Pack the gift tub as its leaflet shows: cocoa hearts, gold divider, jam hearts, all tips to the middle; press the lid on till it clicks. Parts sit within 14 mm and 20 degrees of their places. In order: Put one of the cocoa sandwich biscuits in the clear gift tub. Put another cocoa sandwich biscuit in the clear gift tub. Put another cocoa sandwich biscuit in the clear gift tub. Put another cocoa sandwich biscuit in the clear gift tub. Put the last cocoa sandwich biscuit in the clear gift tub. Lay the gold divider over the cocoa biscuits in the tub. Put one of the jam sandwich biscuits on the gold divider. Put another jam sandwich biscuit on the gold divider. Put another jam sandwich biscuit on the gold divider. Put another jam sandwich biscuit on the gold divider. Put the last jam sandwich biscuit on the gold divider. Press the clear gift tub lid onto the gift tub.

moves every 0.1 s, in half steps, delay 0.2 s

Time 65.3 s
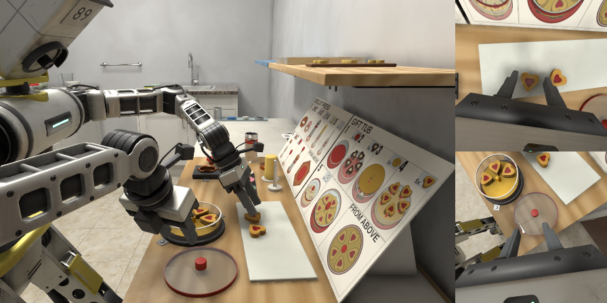C517 R477580376520586546592500461045e429534289 L518599436548587488476500403052e457535503

L498520499
L498510499500500500497
L500504500
L500502500500500500497
L500500500
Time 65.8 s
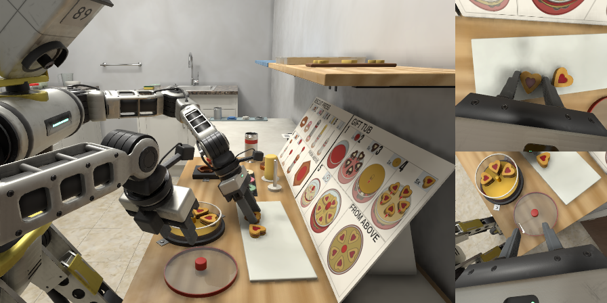C517 R477580376519586546592500461045e429534289 L518604435548587488475500403046e457537503

L500500500500500500497
hold
L500500500500500500497
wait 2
L500490500
L498480499500502500500
L488460495500510500500
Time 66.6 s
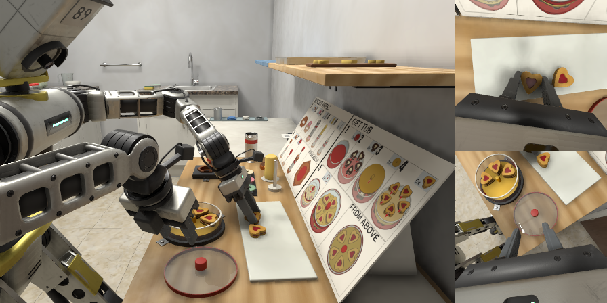C517 R477580376519586546592500461045e429534289 L518604435548587488475500403041e457537503

L474446488500520500500
L447454475500542500500
L424474462500560500500
L412490457500570500500e482488527
L411498456500572500500
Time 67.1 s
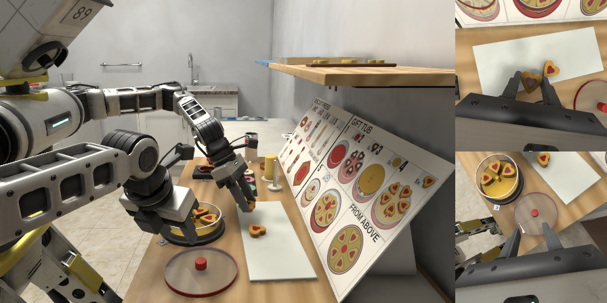C517 R477580376519586546592500461045e429534289 L509593431544587477453500412041e453532509

L409504458500572500500
L414506459500570500500
L430506465499556502500
L449506474499542502500
L471504485500524500500
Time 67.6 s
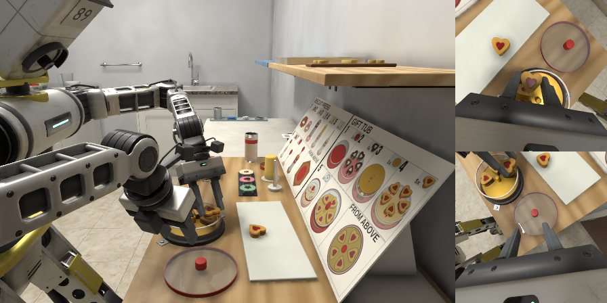C517 R477580376520586546592500461045e429534289 L485593420521587455409501458041e451532512

L488500495500510500500
hold
hold
hold
L501510498
